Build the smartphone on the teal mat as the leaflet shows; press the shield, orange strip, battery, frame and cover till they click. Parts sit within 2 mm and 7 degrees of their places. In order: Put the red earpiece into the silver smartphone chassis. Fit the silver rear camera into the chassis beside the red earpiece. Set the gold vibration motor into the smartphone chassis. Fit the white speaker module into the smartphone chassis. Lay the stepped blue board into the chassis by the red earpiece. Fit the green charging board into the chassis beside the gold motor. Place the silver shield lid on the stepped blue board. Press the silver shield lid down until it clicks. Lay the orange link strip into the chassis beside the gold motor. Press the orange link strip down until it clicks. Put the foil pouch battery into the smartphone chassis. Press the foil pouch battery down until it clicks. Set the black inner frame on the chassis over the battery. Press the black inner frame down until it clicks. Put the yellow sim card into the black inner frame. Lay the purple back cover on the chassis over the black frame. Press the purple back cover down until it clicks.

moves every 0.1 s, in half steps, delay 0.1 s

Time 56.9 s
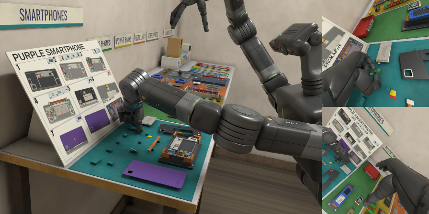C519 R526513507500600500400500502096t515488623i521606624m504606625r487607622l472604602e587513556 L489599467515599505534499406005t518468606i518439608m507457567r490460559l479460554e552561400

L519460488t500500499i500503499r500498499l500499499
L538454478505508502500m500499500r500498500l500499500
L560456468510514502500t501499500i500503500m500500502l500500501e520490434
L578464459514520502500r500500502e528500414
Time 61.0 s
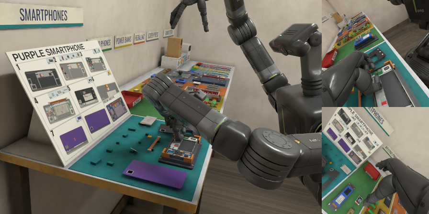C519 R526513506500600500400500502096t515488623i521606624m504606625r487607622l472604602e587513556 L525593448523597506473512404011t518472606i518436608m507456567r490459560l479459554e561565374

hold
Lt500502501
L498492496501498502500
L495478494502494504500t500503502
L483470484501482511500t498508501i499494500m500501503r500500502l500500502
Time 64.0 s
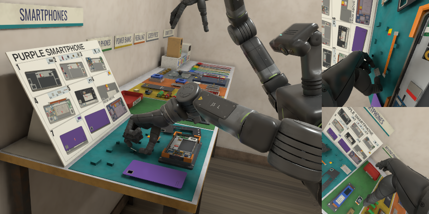C519 R526512506500600500400500502096t515488623i521606624m504606625r487607622l472604602e587513556 L490597425462583458577503437017t517475606i517430608m507457574r490460566l478461560e570554364

hold
L503498501
Lt500495500i500506499
hold
Li500505500
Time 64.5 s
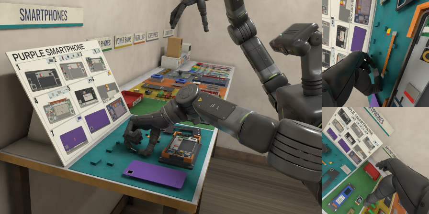C519 R526513506500600500400500502096t515488623i521606624m504606625r487607622l472604602e587513556 L490597425462583458577503437013t517473606i517434608m507457574r490460566l478461560e570555364

Li501505500
Li501505500
Lt500502500i500501500
Lt500499499i500502499m500500499r500500499l501499499
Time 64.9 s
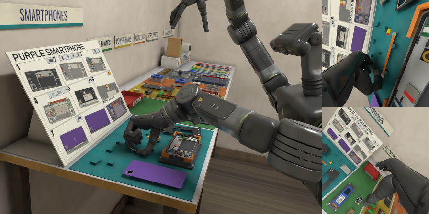C519 R526513506500600500400500502096t515488623i521606624m504606625r487607622l472604602e587513556 L490597425462583458577503437009t517471607i518438608m507457574r490460566l478461560e570554364

Lt500497498i500502498m500500497r500500497l501499497
Lt501496499i501504498
Li501505498m500500497r500500497l501500497
Lm500500497r500500497
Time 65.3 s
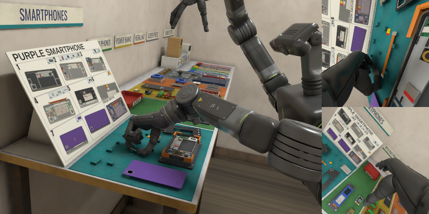C519 R526513506500600500400500502096t515488623i521606624m504606625r487607622l472604602e587513556 L490597425462583458577503437008t517471607i518438608m507457571r490460563l479460557e570554364

Lm500500497l500500498
Lm500500497r500500497l500500498
L503496501
L503488501m500500497r500499498l500499498
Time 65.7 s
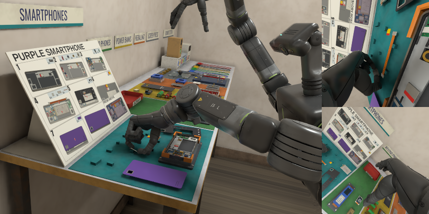C519 R526513506500600500400500502096t515488623i521606624m504606625r487607622l472604602e587513556 L490597425462583458577503437008t517470607i518438608m507457567r490460559l479460554e570554364

L504478500
L517466498506496495500
L530460494514490488500m500499499r500499499l500499499
L545460491526482480500
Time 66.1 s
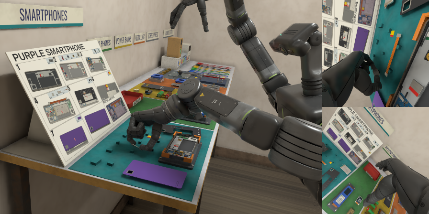C519 R526513506500600500400500502096t515488623i521606624m504606625r487607622l472604602e587513556 L493592425466586461579503439008t518471607i518438608m507456565r490459558l478459552e572553363

L555466488532476475500
L561474487537474472500
L564482485542474472500e534502465
L566488485546472475500
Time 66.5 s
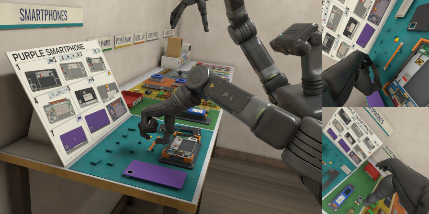C519 R526513506500600500400500502096t515488623i521606624m504606625r487607622l472604602e587513556 L505587423488597480589502454009t518471607i518438608m507456564r490458557l478459552e577552357

L566494485545472477500
L563504484541474479500
L554510486536478482500
L538516492523486488500
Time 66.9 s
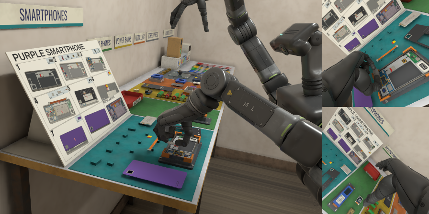C519 R526513506500600500400500502096t515488623i521606624m504606625r487607622l472604602e587513556 L518588421503600508596500471009t518471607i518438608m507456564r490458557l478459552e587557348

L523518497511494495500t499497497r500499500
L512512501504498498500
hold
L501498502
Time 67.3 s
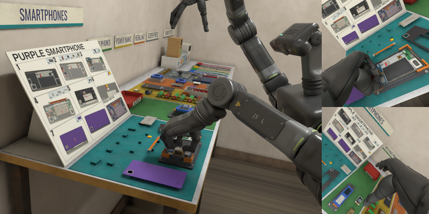C519 R526513506500600500400500502096t515488623i521606624m504606625r487607622l472604602e587513556 L521591421505599514597499474008t518470607i518437608m507456564r490458557l478459552e590559346

L501498502
hold
hold
L503502501503502505500
L503504501506502508500
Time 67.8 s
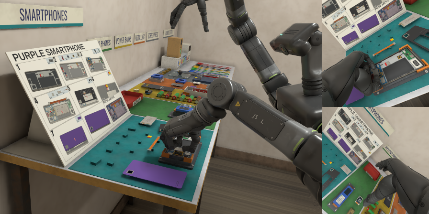C519 R526513506500600500400500502096t515488623i521606624m504606625r487607622l472604602e587513556 L520591421504599514596500473008t518470606i518437608m507456564r490457557l478459552e590559346

L504506498506502508500
L503504501
hold
hold
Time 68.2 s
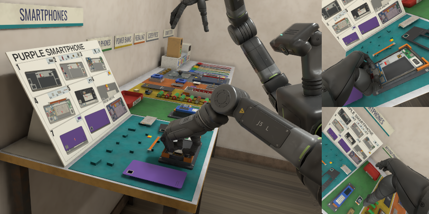C519 R526512506500600500400500502096t515488623i521606624m504606625r487607622l472604602e587513556 L520593421500599517596504473008t518470606i518437608m507456564r490457557l478459552e592561344

hold
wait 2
Lt499499499i500503499
Lt500501500i500501500
Li500499500
